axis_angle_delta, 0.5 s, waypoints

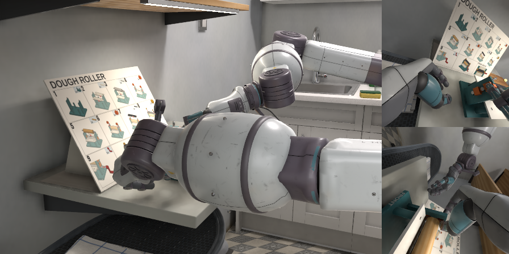R 688 344 1010, 92 0 -38, 2 100 5, 9, tips 22 37 153, 24 79 154, 9 56 78. L 697 469 923, -6 -86 -51, -95 -10 28, 24, tips 22 -36 153, 30 -80 155, 6 -80 155. Base. Camera 235 1229 1249, 43 -87 -23, -90 -44 0

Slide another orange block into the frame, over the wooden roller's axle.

right position: 0.0 0.1 0.0; rotation: -0.53 -0.81 0.26 0.1; gripper: 1.6; thumb: 0.0 -0.6 0.0; index: -0.1 0.7 0.0; middle: 0.0 0.0 0.2
left position: 0.0 0.0 0.0; gripper: 2.3; thumb: 0.0 0.0 0.0; index: 0.0 0.0 0.0; middle: 0.0 -0.1 0.0
base: 0.0 0.0 0.0
